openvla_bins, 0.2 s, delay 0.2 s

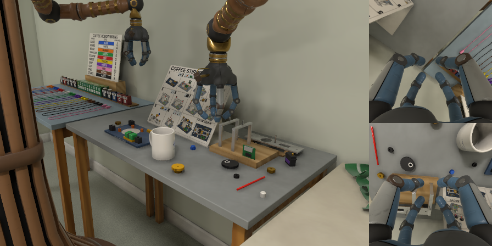R 108 -31 1046, -1 95 32, -8 -32 94, 50, tips 0 -35 179, 35 0 179, 0 35 179, -35 0 179. L -243 -316 1558, -1 95 31, -76 20 -62, 42, tips 0 31 179, 31 0 179, 0 -31 179, -31 0 179. Base. Camera 452, 1 -95 -31

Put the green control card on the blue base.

161 136 111 128 133 131 65 128 128 128 128 128 128 128 128 128 128 128 128 128 128 128 128 128 128 55 128 128 128 128 128 128 128 128 128 128 128 128 128 128 128
